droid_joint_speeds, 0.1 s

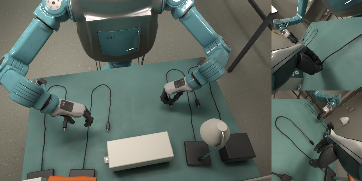R joints 71 46 -36 103 88 -86 -39, 549 -203 878, 14 -2 -99, 16 99 0, 36, tips 15 21 125, 21 72 126, 4 72 125. L joints 63 41 -34 108 90 -91 -49, 499 167 845, 13 -3 -99, 15 99 -1, 8, tips 15 -34 124, 21 -57 126, 5 -56 125. Torso joints 157. Base. Camera 832 -52 1542, -50 10 -86, 17 99 2

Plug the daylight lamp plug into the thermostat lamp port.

[0.00, 0.00, 0.00, 0.00, 0.00, 0.00, 0.00, 0.63, 0.000, 0.000, 0.000, 0.000, 0.000, 0.000, 0.000, 0.000, 0.000, 0.38, -0.58, -0.31, -0.28, -0.35, 0.03, 0.41, 1.00, 0.000, 0.000, 0.000, 0.000, 0.000, 0.000, 0.000, 0.000, 0.000, 0.000, 0.000, 0.000, 0.00]
